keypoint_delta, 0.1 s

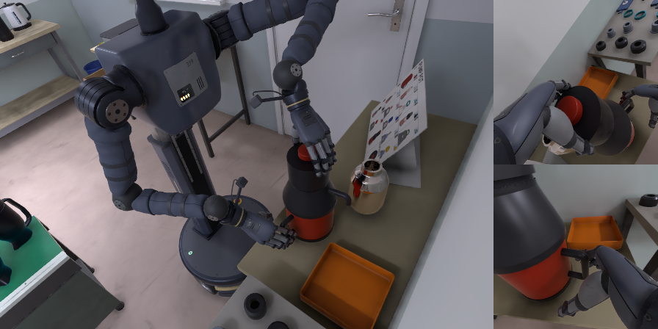R -24 791 516, 51 74 43, 64 0 -77, 94, tips 15 -7 124, 21 101 125, 4 101 125, -12 102 122, -28 101 104. L 70 557 564, 0 100 0, -40 0 92, 96, tips 15 10 123, 21 -113 119, 4 -112 122, -13 -108 120, -28 -106 101. Camera 860, -12 70 71, 99 17 0

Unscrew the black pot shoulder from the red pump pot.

R500500500497500503503500496t500499500i500501500m500500500r500500500l500500500 L500499498462500466538500533t500482503i498510503m500507501r500501500l500499500
